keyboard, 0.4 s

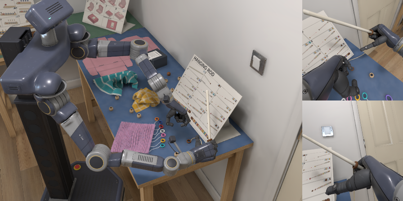R 251 1049 986, 53 40 75, 78 -57 -25, 38, tips 60 -13 115, 20 40 66, 6 40 64, -10 37 59, -15 24 70. L 96 1048 1091, -12 94 -32, -98 -16 -10, 20, tips 17 -22 107, 17 -71 108, 7 -44 75, -10 -40 66, -22 -39 60. Base. Camera 1953, -1 63 78, 100 2 0

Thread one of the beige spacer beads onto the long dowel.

R> x1 L> a17 f52 s30 i9 e11 l5
